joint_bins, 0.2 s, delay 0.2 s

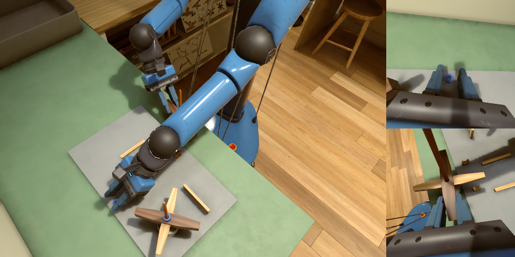R joints -16 -7 106 32 -76 125, 432 3 78, 22 60 -77, 94 -35 0, 24. L joints -11 33 42 16 -28 160, 749 55 44, 69 -27 -67, -35 -94 0, 33. Torso joints 755. Base. Camera 816 327 724, -46 -29 -84, -57 82 4

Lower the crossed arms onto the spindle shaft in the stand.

128 128 128 128 128 128 0 128 129 126 129 130 127 88 128 128 128 128
